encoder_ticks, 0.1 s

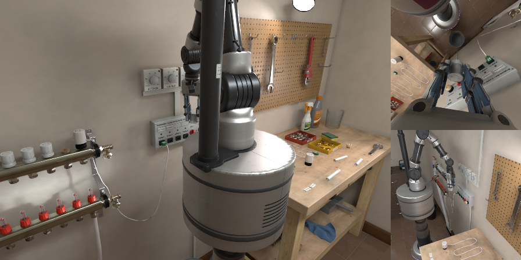R joints 14 13 135 -6 30 46, 347 -96 355, 3 -7 -100, 82 58 -1, 33. Torso joints 307. Camera -477 547 689, 73 -58 -36, -62 -79 2
2212,2192,3585,1976,2385,2567,33,307

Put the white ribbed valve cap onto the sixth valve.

2094,2153,3594,1965,2421,2749,28,307
